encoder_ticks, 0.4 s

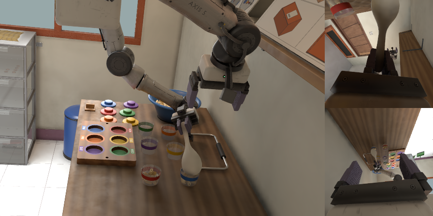R joints 46 113 -70 123 113 -60 -84, 255 -507 472, 2 31 -95, -100 7 0, 94. L joints 14 -2 -17 52 87 -92 36, 376 -27 161, -34 -94 -7, 80 -32 50, 18. Torso joints 630. Base. Camera -78 -1245 775, 26 88 -39, 96 -23 13
2572,3339,1252,3446,3331,1363,1097,94,2207,2024,1859,2644,3038,1001,2461,18,630,0,0,2048

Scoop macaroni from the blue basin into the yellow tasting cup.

2572,3339,1253,3446,3332,1363,1096,94,2207,2024,1858,2643,3036,1002,2460,0,630,0,0,2048
